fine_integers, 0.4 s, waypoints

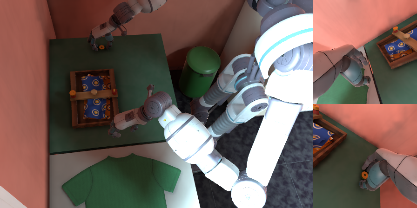R 592 -391 21, 0 1 -100, 100 -8 0, 43, tips 21 26 154, 34 89 155, 9 90 155. L 533 170 135, -1 0 -100, -100 -9 1, 43, tips 21 -27 153, 34 -90 154, 9 -90 154. Base. Camera 619 727 1349, -17 -48 -86, -98 16 11
59229,-39123,2054,-23064,-21214,-87,4290,2110,2627,15357,3387,8914,15494,865,9001,15477,53273,16951,13503,23155,-21162,-85,4284,2110,-2652,15332,3375,-8961,15429,866,-8991,15408,0,0,0

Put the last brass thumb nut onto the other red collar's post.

59211,-39161,1976,-23065,-21199,-76,2426,2121,3590,15388,3388,7859,15496,860,8009,15476,53317,16937,13491,23156,-21163,-88,4339,2105,-2632,15333,3378,-8955,15432,863,-8988,15403,-17,-7,-5
